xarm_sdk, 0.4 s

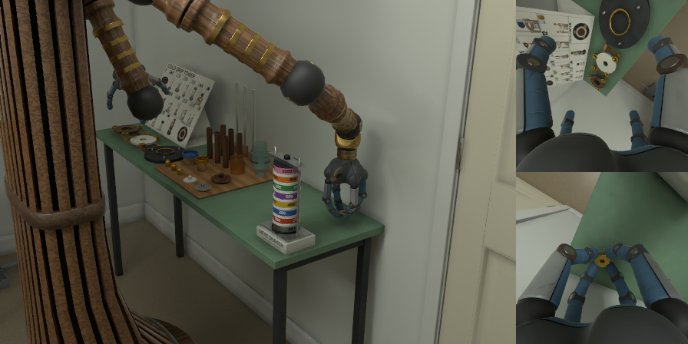R 688 -304 50, 0 0 -100, 24 97 0, 24, tips 0 -21 179, 22 0 179, 0 22 179, -22 0 178. L 395 581 246, 39 42 -82, -23 -82 -53, 195, tips 0 110 179, 110 0 179, 0 -110 179, -110 0 179. Base. Camera -574 -1757 951, 50 78 -37, 84 -54 0
right.set_servo_cartesian([687.9, -303.8, 50.5, -179.9, 0.2, 166.4])
right.set_gripper_position(103)
right.move_thumb(0.0, -21.1, 178.7)
right.move_index(21.8, -0.3, 178.7)
right.move_middle(0.2, 22.1, 178.6)
right.move_ring(-21.5, 0.0, 177.9)
left.set_servo_cartesian([395.0, 581.5, 246.0, -147.2, -12.7, -23.7])
left.set_gripper_position(850)
left.move_thumb(0.0, 109.7, 178.8)
left.move_index(109.8, 0.0, 178.8)
left.move_middle(0.0, -109.8, 178.8)
left.move_ring(-109.8, 0.0, 178.8)
base.move(0.0, 0.0, 0.0)

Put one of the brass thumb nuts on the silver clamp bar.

right.set_servo_cartesian([685.7, -303.9, 69.2, -179.9, 0.0, 166.8])
right.set_gripper_position(38)
right.move_thumb(0.0, -10.2, 173.2)
right.move_index(7.1, -0.2, 170.9)
right.move_middle(0.1, 7.2, 170.7)
right.move_ring(-8.3, -0.1, 170.6)
left.set_servo_cartesian([395.1, 581.6, 245.8, -147.2, -12.7, -23.7])
base.move(0.2, 0.1, 0.0)
